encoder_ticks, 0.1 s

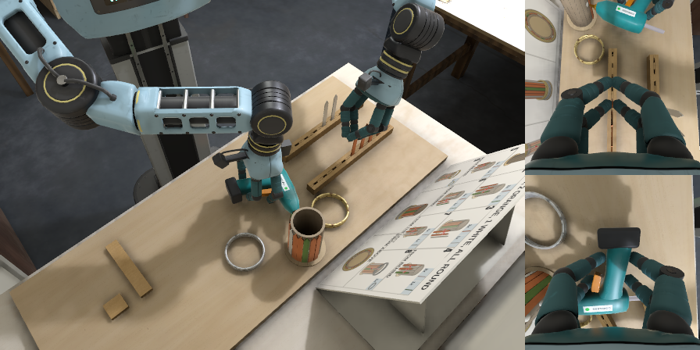R joints 69 -7 -83 60 -112 96 72, 458 65 67, -6 -13 -99, -99 9 5, 28, tips 19 -16 131, 19 28 131, -19 25 131, -19 -34 131. L joints 99 77 -116 103 119 -53 26, 465 282 123, 14 -53 -84, -97 -26 0, 0, tips 19 5 131, 19 -7 131, -19 -7 131, -19 8 131. Torso joints 754. Base. Camera 893 -107 777, -52 23 -82, 43 90 -3
2837,1966,1099,2728,769,3137,2862,28,19,-16,131,19,28,131,-19,25,131,-19,-34,131,3170,2924,726,3221,3398,1443,2349,0,19,5,131,19,-7,131,-19,-7,131,-19,8,131,754,0,0,2048

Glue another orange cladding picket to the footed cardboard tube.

2837,1967,1100,2731,769,3137,2863,14,19,-7,127,20,14,127,-18,10,126,-18,-25,129,3181,2932,733,3227,3396,1427,2357,0,19,2,130,19,-2,129,-19,-4,129,-19,4,129,754,0,0,2048
